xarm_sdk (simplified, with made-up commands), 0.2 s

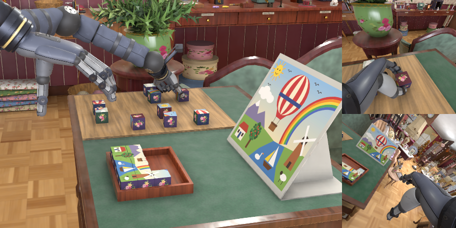R 443 -195 313, 20 6 -98, 93 32 21, 96, tips 15 -12 123, 21 106 124, 4 106 125, -13 107 122, -28 104 102. L 561 735 38, 56 22 -80, 37 -93 0, 37, tips 15 -17 125, 24 -70 126, 6 -70 126, -10 -40 66, -21 -39 59. Camera 670 -951 578, -8 93 -35, 100 9 2
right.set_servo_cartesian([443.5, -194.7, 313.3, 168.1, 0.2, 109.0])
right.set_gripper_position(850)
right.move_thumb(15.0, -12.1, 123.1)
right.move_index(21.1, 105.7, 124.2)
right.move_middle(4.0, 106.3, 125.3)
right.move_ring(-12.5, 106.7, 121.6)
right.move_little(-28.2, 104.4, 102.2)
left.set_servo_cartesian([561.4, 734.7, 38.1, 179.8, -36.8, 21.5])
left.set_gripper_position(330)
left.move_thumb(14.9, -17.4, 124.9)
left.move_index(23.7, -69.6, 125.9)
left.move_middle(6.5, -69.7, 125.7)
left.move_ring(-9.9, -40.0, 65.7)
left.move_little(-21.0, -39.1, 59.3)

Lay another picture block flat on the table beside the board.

right.set_servo_cartesian([443.6, -194.8, 313.2, 168.1, 0.2, 109.0])
right.move_thumb(14.9, -12.0, 123.1)
left.set_servo_cartesian([561.1, 734.6, 47.4, 179.8, -36.8, 21.5])
left.set_gripper_position(198)
left.move_thumb(15.4, -23.8, 123.9)
left.move_index(23.5, -67.3, 125.6)
left.move_middle(6.5, -68.2, 124.7)
left.move_ring(-9.9, -40.5, 64.7)
left.move_little(-21.6, -39.2, 58.9)
